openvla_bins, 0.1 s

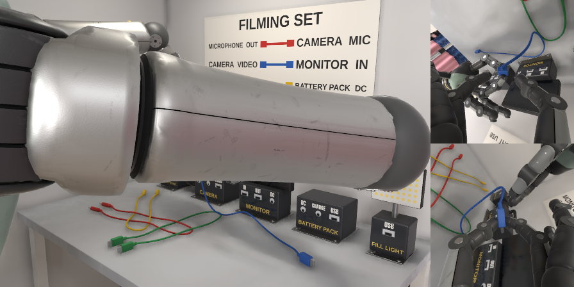R 27 43 957, -57 5 82, 24 -94 23, 5, tips 0 -13 144, 23 76 146, 0 9 147, -23 76 146. L -13 6 969, 46 87 -18, -3 22 98, 38, tips 0 29 145, 23 -99 132, 0 -27 147, -23 -99 132. Base. Camera 395, 0 -98 -20

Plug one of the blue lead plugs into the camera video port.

128 128 128 128 128 128 0 128 128 128 128 128 128 128 128 128 128 128 128 130 131 128 126 128 126 75 128 128 128 128 128 128 128 129 128 128 128 128 128 128 128
